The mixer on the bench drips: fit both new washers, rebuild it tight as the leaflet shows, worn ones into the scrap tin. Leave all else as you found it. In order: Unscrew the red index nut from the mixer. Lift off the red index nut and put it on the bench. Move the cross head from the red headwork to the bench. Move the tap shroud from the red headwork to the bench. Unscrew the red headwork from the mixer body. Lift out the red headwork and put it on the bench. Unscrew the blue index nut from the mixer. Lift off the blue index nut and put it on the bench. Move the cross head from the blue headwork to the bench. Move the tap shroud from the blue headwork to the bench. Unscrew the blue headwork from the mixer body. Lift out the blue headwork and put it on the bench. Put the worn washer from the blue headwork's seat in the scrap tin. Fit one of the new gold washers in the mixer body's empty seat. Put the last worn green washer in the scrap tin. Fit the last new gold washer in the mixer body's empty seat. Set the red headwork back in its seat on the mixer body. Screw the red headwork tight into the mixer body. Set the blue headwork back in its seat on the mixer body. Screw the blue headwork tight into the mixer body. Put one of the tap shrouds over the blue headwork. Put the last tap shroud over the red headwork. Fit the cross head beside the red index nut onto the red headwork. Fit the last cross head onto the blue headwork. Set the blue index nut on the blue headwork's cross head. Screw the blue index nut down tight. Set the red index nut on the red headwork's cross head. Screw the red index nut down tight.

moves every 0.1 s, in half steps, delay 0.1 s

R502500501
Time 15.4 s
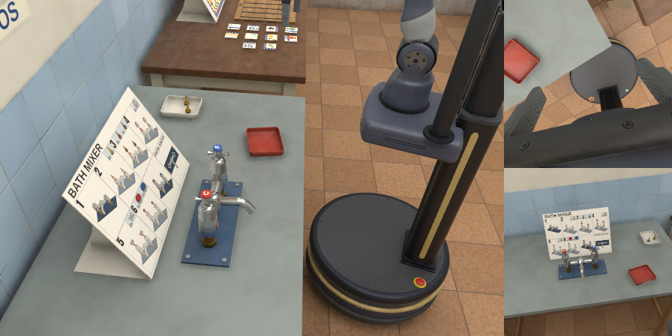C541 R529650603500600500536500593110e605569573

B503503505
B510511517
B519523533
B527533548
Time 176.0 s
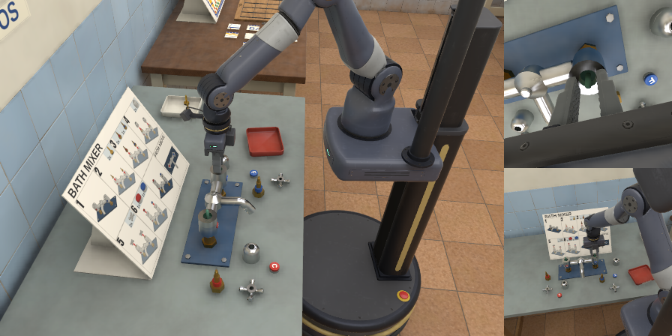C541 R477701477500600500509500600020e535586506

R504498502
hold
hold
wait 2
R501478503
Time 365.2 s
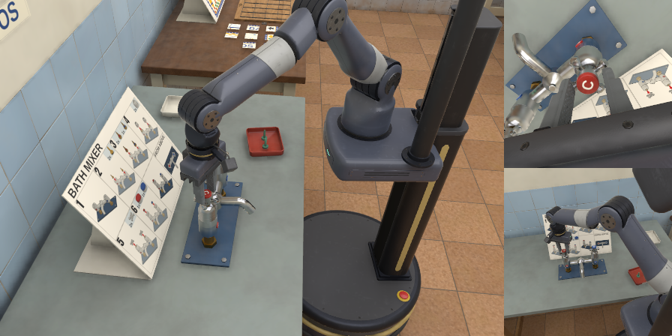C541 R473685435500600501472501404036e534597487

R504498502500398500500
R502498501499422502500
R502498501500446500464
R501498503500472500500
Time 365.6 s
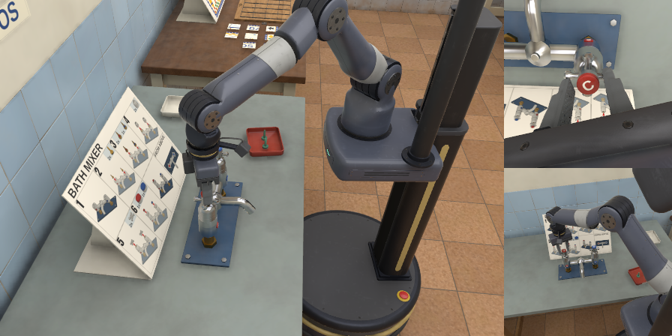C541 R473685435500600501531501405033e534596487

hold
hold
R501498503500506500500
R501498503500530500500
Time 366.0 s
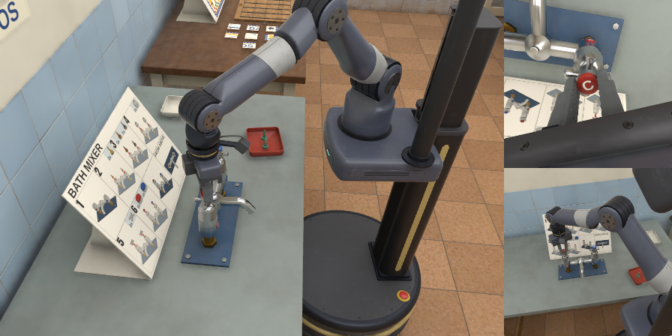C541 R473685435500600501534501406023e534597487

R501498503500560500500
R501498503500588500500
R501498503497606501500
R501498503497612501500
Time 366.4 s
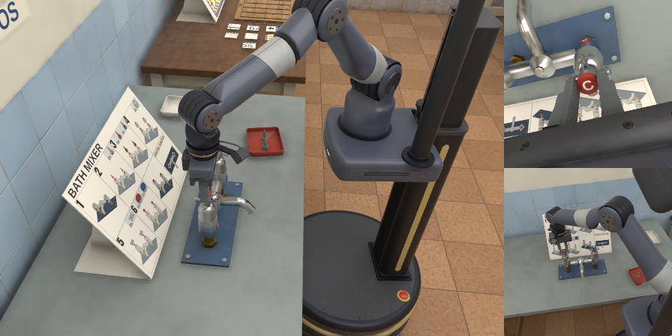C541 R473685435500600501485501401023e534597487

R501498503500614500500
R501498503500614500500
R501498503500616500500
R501498503500616500500
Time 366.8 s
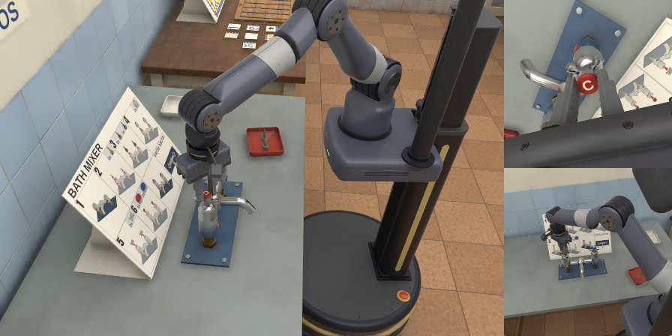C541 R473685435500600500416501446023e534597487

R501498503499614502500
R501498503499612502500
R501498503499612502500
R501498503499616502500
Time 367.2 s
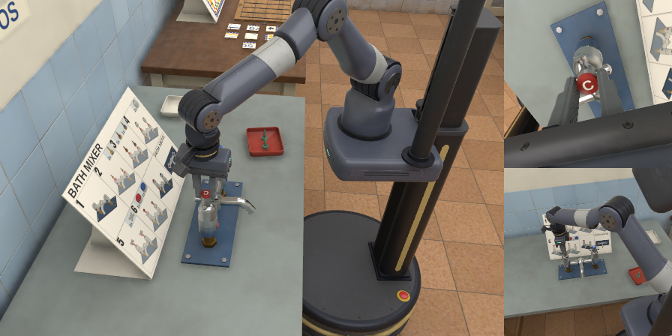C541 R473685435500600500404500528023e534597487

R501498503499614502500
R501498503500616500500
R501498503500616500500
R501498503500616500500
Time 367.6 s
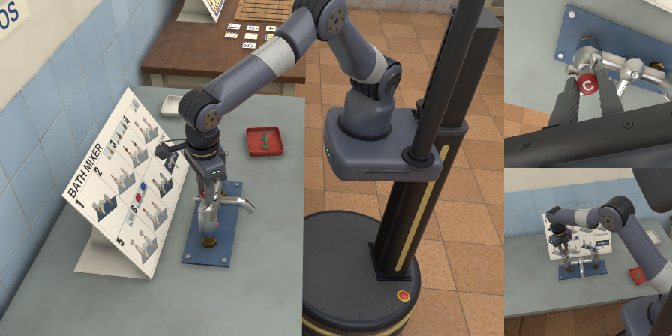C541 R473685435500600500468500595023e534596487

R501498503499614502500
R501498503499614502500
R501498503500614500500
R501498503500616500500
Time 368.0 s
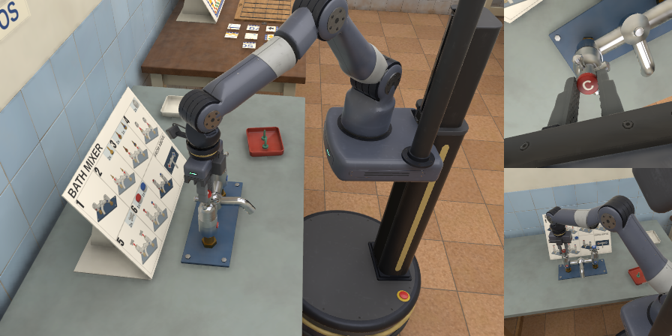C541 R473685435500600500541500591023e534596487

R501498503500614500500
R501498503500614500500
R501498503499610502500
R501498503499598502500
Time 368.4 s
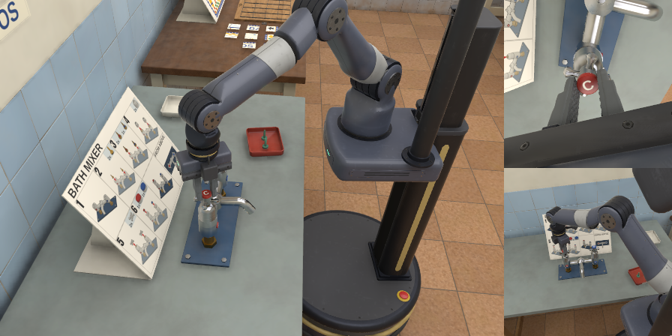C541 R473685435500600500595500530023e534597487

R501498503500578500500
R501498503500544500500
R501498503499516502500
hold
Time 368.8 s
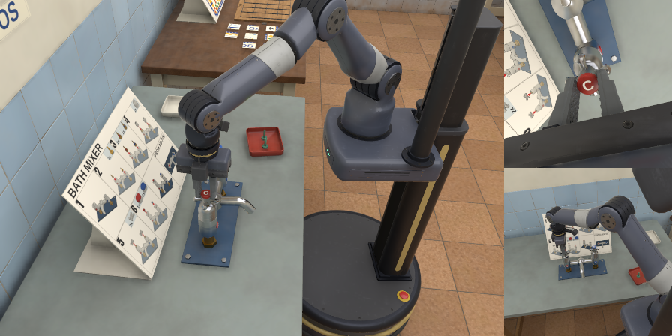C541 R473685435500600500599500483023e534596487

hold
R501498503500500500512
hold
hold
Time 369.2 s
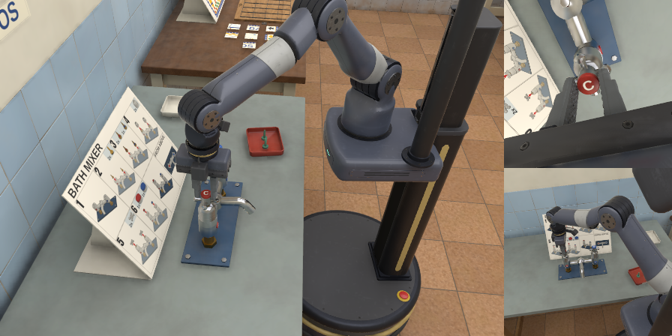C541 R473685435501600500599499483031e534597487

hold
R504498502499494502500
R502498501499464502500
R502498501500430500500
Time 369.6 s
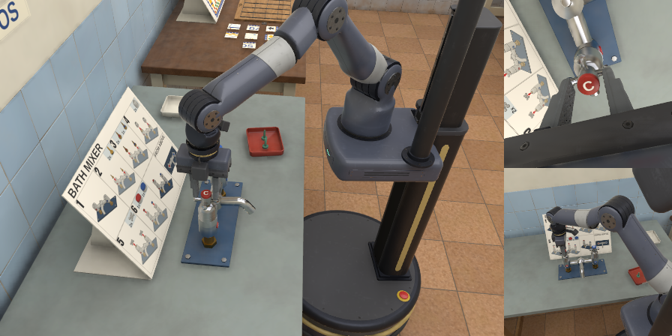C541 R473685435500600500600500494035e534596487

R502498501500404500500
R501498503500390500500
R501498503500386500500
R501498503500384500500
